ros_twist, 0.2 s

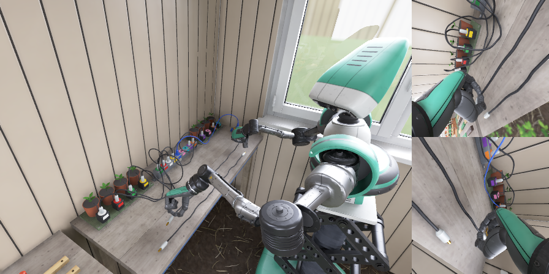R 537 -209 46, -3 -58 -81, 99 6 -8, 0, tips 18 41 107, 19 53 107, 7 46 62, -10 44 55, -22 42 50. L 530 448 49, -7 58 -81, -100 -1 9, 0, tips 19 -40 106, 19 -51 108, 6 -45 62, -10 -44 55, -22 -42 51. Base. Camera 148 883 734, 43 -75 -50, -86 -52 3

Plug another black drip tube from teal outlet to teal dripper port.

right_twist: {linear: {x: 0.000, y: 0.000, z: 0.000}, angular: {x: 0.00, y: 0.00, z: 0.00}}
right_gripper: {position: 0.000}
right_thumb: {thumb_x: 0.000, thumb_y: 0.000, thumb_z: 0.000}
right_index: {index_x: 0.000, index_y: 0.000, index_z: 0.000}
right_middle: {middle_x: 0.000, middle_y: -0.005, middle_z: 0.004}
right_ring: {ring_x: 0.000, ring_y: 0.000, ring_z: 0.000}
right_little: {little_x: 0.000, little_y: 0.000, little_z: 0.000}
left_twist: {linear: {x: 0.000, y: 0.000, z: 0.000}, angular: {x: 0.00, y: 0.00, z: 0.00}}
left_gripper: {position: 0.000}
left_thumb: {thumb_x: 0.000, thumb_y: 0.000, thumb_z: 0.000}
left_index: {index_x: 0.000, index_y: 0.000, index_z: 0.000}
left_middle: {middle_x: 0.000, middle_y: 0.000, middle_z: 0.000}
left_ring: {ring_x: 0.000, ring_y: 0.000, ring_z: 0.000}
left_little: {little_x: 0.000, little_y: 0.000, little_z: 0.000}
cmd_vel: {linear: {x: 0.000, y: 0.000}, angular: {z: 0.00}}
